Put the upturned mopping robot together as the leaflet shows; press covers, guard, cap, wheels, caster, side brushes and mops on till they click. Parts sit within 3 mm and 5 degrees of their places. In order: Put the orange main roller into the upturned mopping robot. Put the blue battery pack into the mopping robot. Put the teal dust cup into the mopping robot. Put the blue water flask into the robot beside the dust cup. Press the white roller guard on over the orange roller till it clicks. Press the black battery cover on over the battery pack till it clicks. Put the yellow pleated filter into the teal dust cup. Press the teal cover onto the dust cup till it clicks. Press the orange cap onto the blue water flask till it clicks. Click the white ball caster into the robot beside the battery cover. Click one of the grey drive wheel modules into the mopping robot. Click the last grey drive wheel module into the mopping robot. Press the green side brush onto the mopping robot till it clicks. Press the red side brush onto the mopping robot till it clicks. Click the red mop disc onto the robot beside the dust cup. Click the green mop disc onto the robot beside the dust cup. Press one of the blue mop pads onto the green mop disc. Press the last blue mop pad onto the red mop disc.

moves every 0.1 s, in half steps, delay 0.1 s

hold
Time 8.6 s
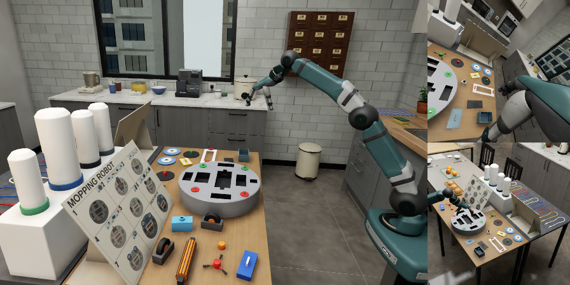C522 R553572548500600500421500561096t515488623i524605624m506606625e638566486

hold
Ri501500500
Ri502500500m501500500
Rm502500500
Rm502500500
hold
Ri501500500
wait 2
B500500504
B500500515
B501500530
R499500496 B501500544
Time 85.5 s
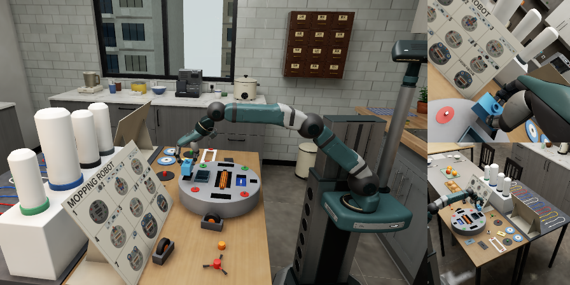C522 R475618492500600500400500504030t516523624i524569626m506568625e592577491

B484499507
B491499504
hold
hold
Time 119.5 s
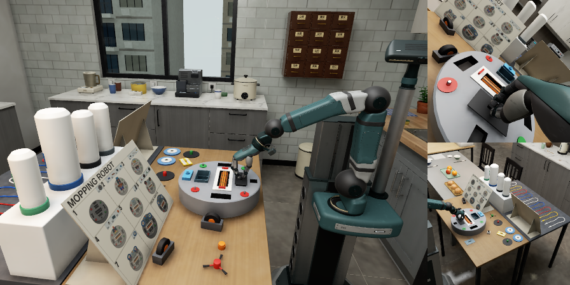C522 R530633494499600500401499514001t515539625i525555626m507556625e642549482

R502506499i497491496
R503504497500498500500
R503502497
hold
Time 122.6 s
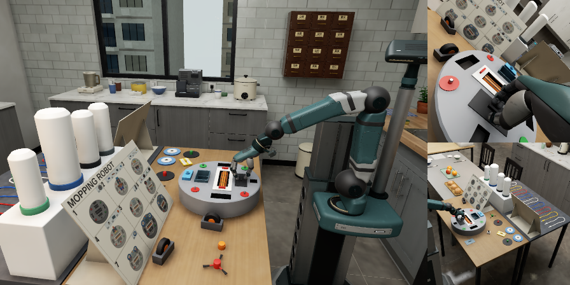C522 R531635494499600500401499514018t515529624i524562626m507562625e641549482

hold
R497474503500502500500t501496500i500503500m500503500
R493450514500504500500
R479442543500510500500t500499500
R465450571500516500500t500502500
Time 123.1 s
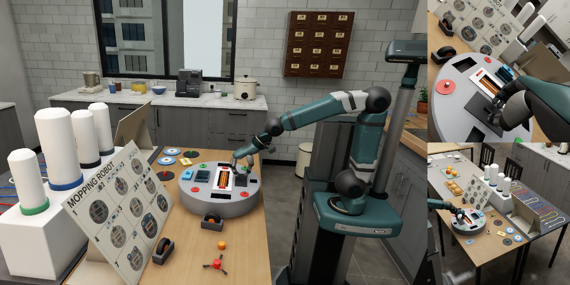C522 R530630495499600500401499515023t515526624i524564626m507564625e643549482

R462470579499518498500
R470488569499514498500
R484498544502508499500
R495500519
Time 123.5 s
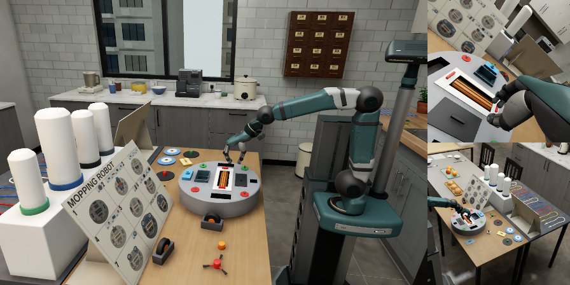C522 R523623509500600499403500526022t516528624i524565626m507565625e635549484

hold
hold
hold
hold
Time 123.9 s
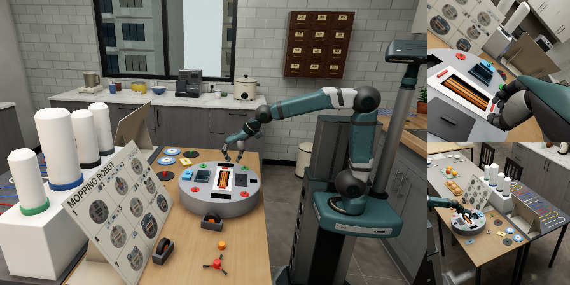C522 R522623511500600500404500527022t516528624i524565626m507565625e634550484

B497500500
B490500501
B479500501
B468500502
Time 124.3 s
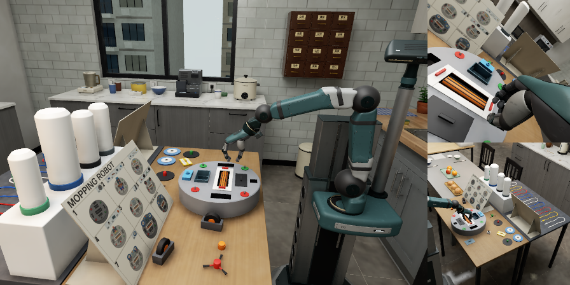C522 R523623514500600500404500527022t516528624i524565626m507565625e634550486

B457500502
B449500503
B441500504
B436500505
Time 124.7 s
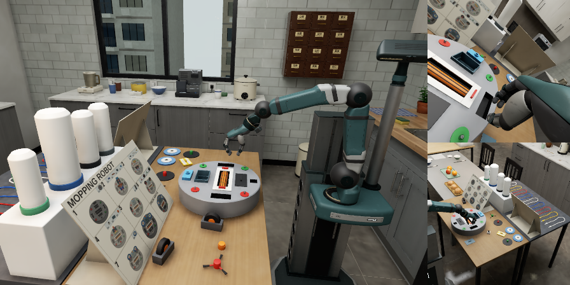C522 R525623532500600500403500526022t516528624i524565626m507565625e637550502

B432500504
B430500504
B431500505
B433499505
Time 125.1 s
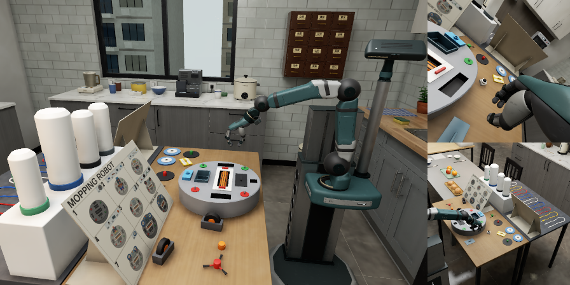C522 R529623558500600500403500525022t516528624i524565626m507565625e640550529

B437499504
B443500502
B451500501
B460500502
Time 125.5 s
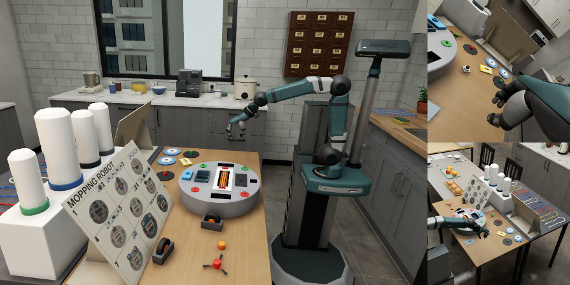C522 R531623582500600500403500524022t516528624i524565626m507565625e643550556

B470500502
B482500501
B492500501
B494500506
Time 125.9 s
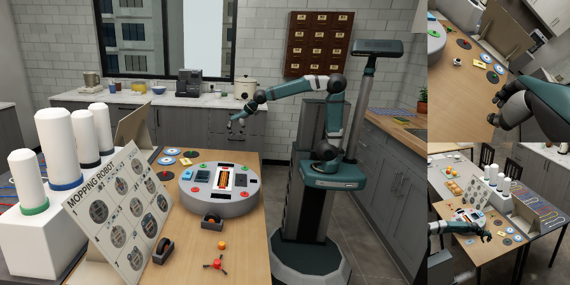C522 R532623593500600500403500523022t516528624i524565626m507565625e645550569

B487500517
B477499530
B467499542
R500500500 B459498551
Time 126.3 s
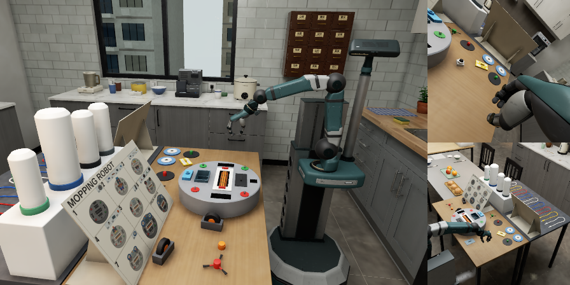C522 R532623592500600500402500517022t516528624i524565626m507565625e646550574

R500500500 B452497560
B446497568
R500500498500500500500 B441496573
B438495578
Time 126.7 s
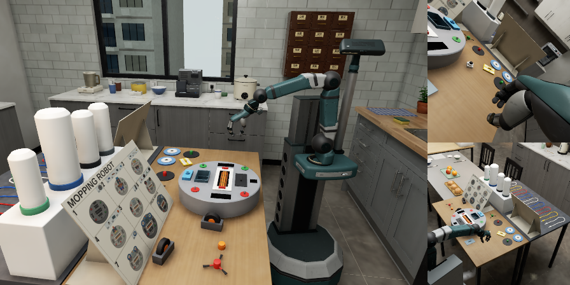C522 R533623591500600500400500502022t516528624i524565626m507565625e648550592

B436495581
B436495579
B437495578
B439495576
